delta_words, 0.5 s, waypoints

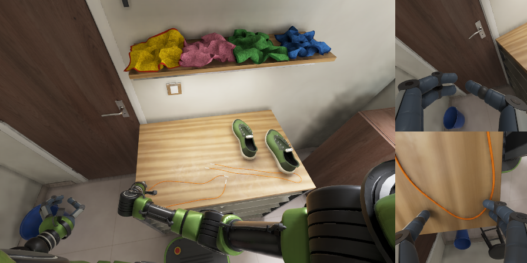R -277 891 231, -4 100 1, 8 1 -100, 103, tips 0 -67 144, 12 47 146, -12 59 146. L -503 658 174, -38 30 88, 78 62 12, 13, tips 0 16 129, 12 -15 131, -12 -15 131. Base. Camera 1787, 0 80 60, 100 0 0

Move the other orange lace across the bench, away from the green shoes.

R right 3 down 11 near 3 tipaway 1 open 5t500510503i500520501m500503501 L right 6 down 6 away 4 tipnear 1 cw 1 tipright 1 open 1t500500500i500500500m500500500 B499500500
